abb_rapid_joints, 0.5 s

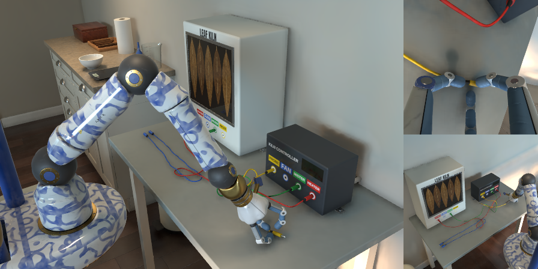R joints 24 41 -12 110 112 12 -55, 554 -301 10, 51 -23 -83, 1 -96 28, 22, tips 0 -20 133, 16 9 133, -17 10 133. Torso joints 536. Base. Camera -9 -946 758, 42 78 -46, 87 -50 -5
MoveAbsJ [24.4,40.8,-11.6,109.8,112.2,12.2,-55.4], vmax, fine, tool0;
g_MoveTo 22.4;
Set_thumb [0.0,-19.6,132.8];
Set_index [16.3,9.1,132.5];
Set_middle [-16.8,9.6,132.5];
Set_torso [536.2];
Set_base [0.0,0.0,0.0];

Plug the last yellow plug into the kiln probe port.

MoveAbsJ [13.5,37.5,-19.1,112.9,124.8,5.6,-52.5], vmax, fine, tool0;
g_MoveTo 22.7;
Set_thumb [0.0,-19.3,132.9];
Set_index [17.0,9.0,132.6];
Set_middle [-17.5,9.8,132.2];
Set_base [-0.1,0.0,0.0];
